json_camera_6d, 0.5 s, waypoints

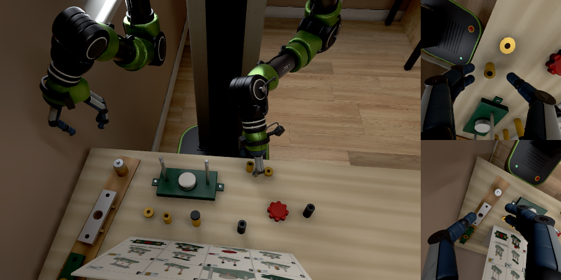R -297 -35 713, 1 60 80, 91 -34 24, 50, tips 0 -34 145, 12 33 147, -12 33 147. L 119 65 875, 2 59 80, 28 77 -57, 56, tips 0 37 145, 12 -36 147, -12 -36 147. Base. Camera 1542, -2 -59 -80
{"right": {"position": [-0.297, -0.035, 0.713], "rotation": [-0.419, -0.726, 0.546, 0.908, -0.344, 0.239], "gripper": 0.050, "thumb": [0.000, -0.034, 0.145], "index": [0.012, 0.033, 0.147], "middle": [-0.012, 0.033, 0.147]}, "left": {"position": [0.119, 0.065, 0.875], "rotation": [0.959, -0.241, 0.152, 0.284, 0.768, -0.574], "gripper": 0.056, "thumb": [0.000, 0.037, 0.145], "index": [0.012, -0.036, 0.147], "middle": [-0.012, -0.036, 0.147]}, "base": [0.000, 0.000, 0.000]}

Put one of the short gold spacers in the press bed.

{"right": {"position": [-0.298, -0.036, 0.713], "rotation": [-0.419, -0.726, 0.545, 0.908, -0.344, 0.239], "gripper": 0.050, "thumb": [0.000, -0.035, 0.145], "index": [0.012, 0.033, 0.146], "middle": [-0.012, 0.033, 0.146]}, "left": {"position": [0.119, 0.071, 0.884], "rotation": [0.959, -0.240, 0.152, 0.283, 0.768, -0.575], "gripper": 0.055, "thumb": [0.000, 0.035, 0.145], "index": [0.012, -0.034, 0.147], "middle": [-0.012, -0.034, 0.147]}, "base": [0.000, 0.000, 0.000]}
